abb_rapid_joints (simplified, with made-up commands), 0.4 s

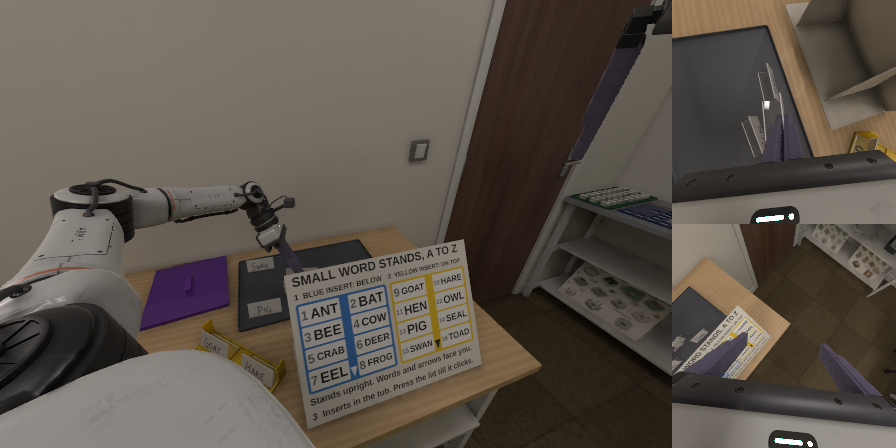R joints 130 -8 -90 36 -76 99 -141, 562 35 521, 40 6 -91, 14 -99 0, 128. L joints 97 89 -113 72 -55 69 -58, 414 551 110, 27 -41 -87, -54 -81 22, 2. Torso joints 392. Base. Camera 129 68 587, 57 65 -50, 75 -66 0
T_ROB_R: MoveAbsJ [130.0,-8.3,-90.5,36.5,-75.8,98.8,-141.0], v10, fine, tool0;
T_ROB_R: g_MoveTo 128.0;
T_ROB_L: MoveAbsJ [97.3,89.1,-113.2,72.5,-54.8,69.2,-57.6], v10, fine, tool0;
T_ROB_L: g_MoveTo 2.0;
Set_torso [392.4];
Set_base [0.0,0.0,0.0];

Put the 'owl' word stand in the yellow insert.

T_ROB_R: MoveAbsJ [130.1,-8.2,-90.9,36.8,-75.4,98.5,-140.9], v10, fine, tool0;
T_ROB_L: MoveAbsJ [102.8,101.9,-115.4,85.9,-61.6,79.5,-63.7], v300, fine, tool0;
T_ROB_L: g_MoveTo 0.0;
Set_base [-0.1,0.0,0.0];
